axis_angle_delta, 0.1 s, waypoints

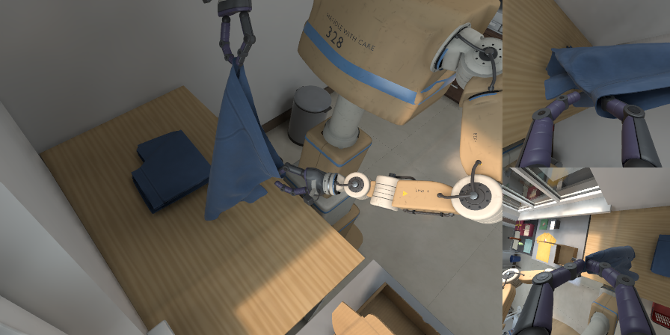R 434 -68 675, 35 54 -77, 16 -84 -52, 0, tips 0 -9 143, 0 7 143. L 376 61 317, 42 -80 -42, 6 -44 90, 20, tips 0 20 146, 0 -17 146. Base. Camera 833 445 1157, -40 -44 -80, -78 63 4

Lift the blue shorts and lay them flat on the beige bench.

right position: 0.0 0.0 0.0; thumb: 0.0 2.5 -1.5; index: 0.0 -3.5 -2.6
left position: -0.2 0.1 -0.2; rotation: 0.33 -0.57 0.75 0.5; gripper: 2.2; thumb: 0.0 -0.1 0.1; index: 0.0 -0.1 0.0
base: 0.1 0.0 -0.1
